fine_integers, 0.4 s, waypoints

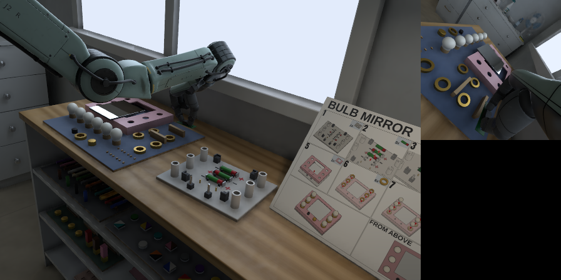R 720 19 77, 20 4 -98, -8 100 3, 8, tips 20 35 148, 21 72 150, 8 53 79, -14 51 70. Base. Camera -21 -716 498, 69 58 -43, 67 -74 9
71968,1919,7691,-1091,29403,531,816,1960,3515,14830,2130,7171,15015,825,5311,7896,-1366,5069,7047,0,0,0

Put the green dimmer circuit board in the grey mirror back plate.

64387,-9993,9274,-1215,29473,584,0,2044,4119,14684,2215,6544,14890,820,5309,7900,-1364,5073,7037,-10,-1,-5
